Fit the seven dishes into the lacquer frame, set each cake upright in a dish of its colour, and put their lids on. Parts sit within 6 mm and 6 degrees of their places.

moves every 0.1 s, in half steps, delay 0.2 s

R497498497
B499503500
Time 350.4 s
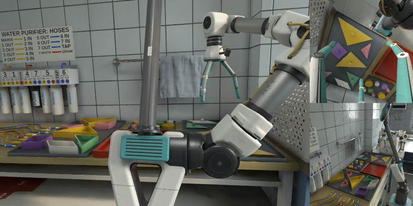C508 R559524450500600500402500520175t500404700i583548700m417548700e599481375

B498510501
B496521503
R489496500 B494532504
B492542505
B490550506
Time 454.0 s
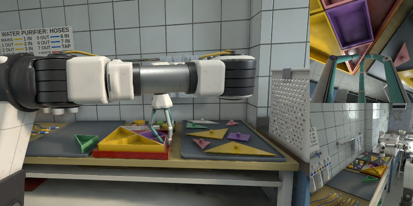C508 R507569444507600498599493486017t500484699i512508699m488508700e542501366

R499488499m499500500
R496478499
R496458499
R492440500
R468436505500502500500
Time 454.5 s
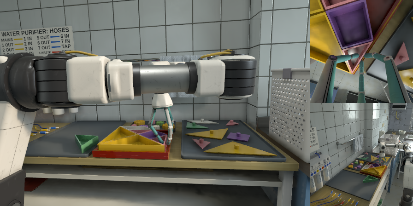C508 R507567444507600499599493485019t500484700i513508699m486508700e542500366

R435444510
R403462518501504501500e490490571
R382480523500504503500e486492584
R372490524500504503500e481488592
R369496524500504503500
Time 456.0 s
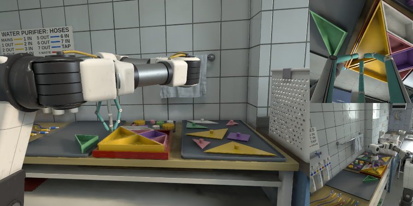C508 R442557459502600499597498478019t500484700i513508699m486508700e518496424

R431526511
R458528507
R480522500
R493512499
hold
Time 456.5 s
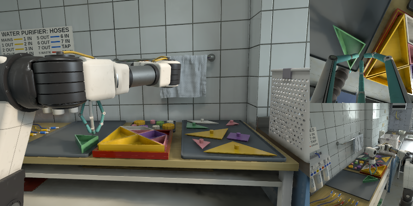C508 R425561462500600500597500476019t500484700i513508699m486508700e508498434

hold
hold
R497506497
R497516497
R499534499e507512496
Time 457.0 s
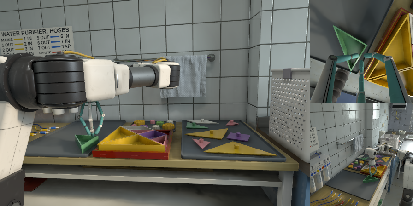C508 R425563462500600500597500476019t500484700i513508699m486508700e508499434

R499544499
R499542499
R497534497
hold
hold
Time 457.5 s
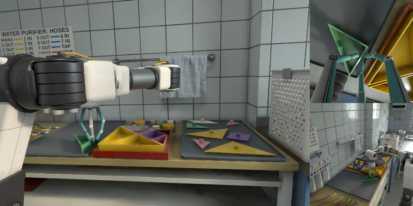C508 R425570463500600500597500476019t500484700i513508699m486508700e509502434

hold
hold
Rt500503500i498499500m502498500
Rt500506500i496497500m504497500
Rt500506500m504497500
Rt500506500i496497500m505497500
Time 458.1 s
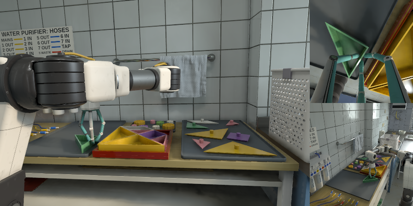C508 R425572462500600500597500476013t500488700i511507699m488507700e509503434

Rt500502500i496498500m505497500
Ri496497500m501500500
Rt500500499i495497500
Ri495497499
Rt500507498i493496497m507495497
Rt500518493i480488490m521487490
Rt500528487i468481481m532481482
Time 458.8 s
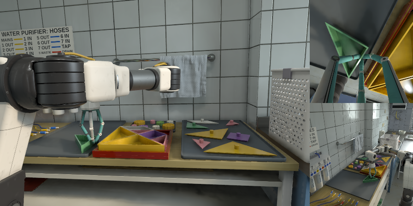C508 R425572462500600500597500476006t500489700i506504700m492505700e509503434

Rt500531485i465478478m534479479
Rt500529486m533479480
R499488499t500528487
R497476500i467477479
R497452500i466478479m533479480
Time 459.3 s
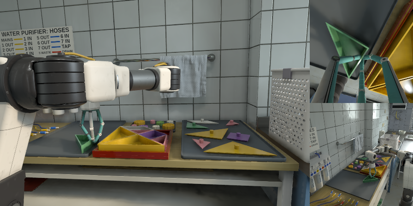C508 R425572462500600500597500476000t500493698i503504699m496504698e509503434

R501432499
R524420504
R553424512
R588446521500498500500
R612466527500496500500
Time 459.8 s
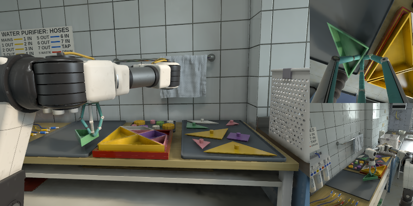C508 R427561463500600500597500476000t500493698i503504699m496504698e511497432

R627484530
R632492532500496500500e570504418
R635496532500496500500e562504421
R635496532501494499500e555500422
R635496532
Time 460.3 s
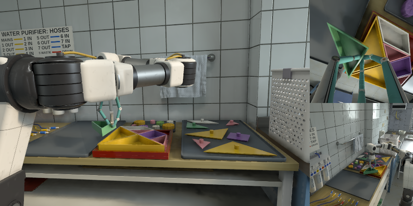C508 R452556469499600500598500478000t500493698i503505699m496504698e524497416

R632496532501496499500
R634498531500496500500
R634498534500494500500
R635496532
R632496532501496499500
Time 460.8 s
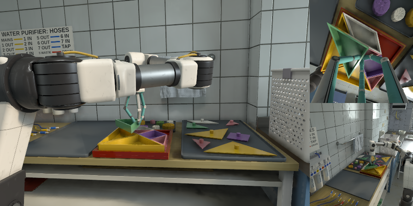C508 R481556476499600500598501481000t500493698i503504699m496504698e532498403

R622494528501496499500
R608496526
R584500519501496499500
R557506513
R530506506
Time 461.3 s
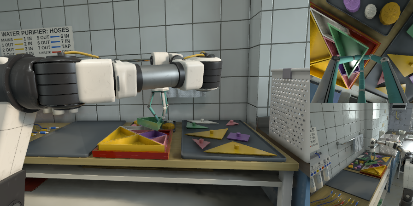C508 R508556482499600500599500484000t500493698i503505699m496504698e534498398

hold
R503498500
hold
hold
hold
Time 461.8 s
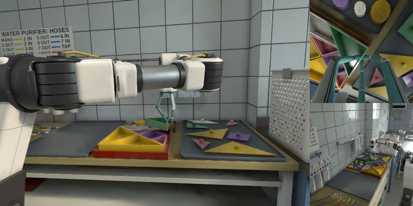C508 R514557483500600500599500485000t500493698i503504699m496504698e535499398

hold
hold
hold
R494496497
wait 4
R499498499500500503500
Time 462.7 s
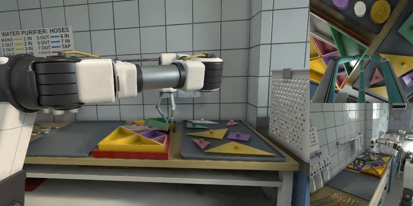C508 R513557483500600500599500485000t500493698i503504699m496504698e535499398

R499502499500498506500
R501512499500498508500
R501522499499496510500
R500528497
R499532499e501508499
R497534497e501506499
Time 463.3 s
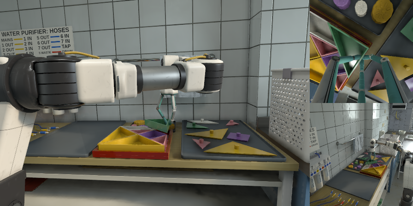C508 R514561483495600499599505487000t500493698i503504699m496504698e535500397

R497534497501500501500
R497528497
R497522497
hold
hold
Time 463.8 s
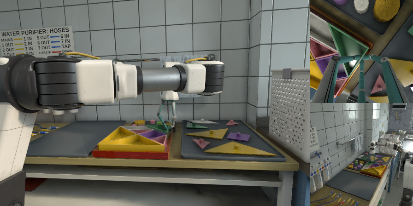C508 R514568483494600500599506487000t500493698i503504699m496504698e535502396

hold
hold
R499498499t500515494i482488491m518489491
Rt500499500i500500501m500500501
Ri501500500m499500500
R497496497t500499500i501501500m499501500
